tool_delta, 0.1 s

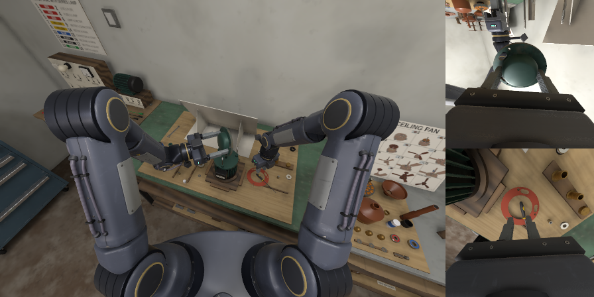R 186 689 416, -2 100 2, 89 1 45, 26. L -6 484 411, 94 2 35, -34 -15 93, 75. Base. Head 0 52. Camera 792, 0 79 62, 100 0 0

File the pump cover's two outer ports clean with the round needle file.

R498505519500497482500 L499500500500499500490 B500500500
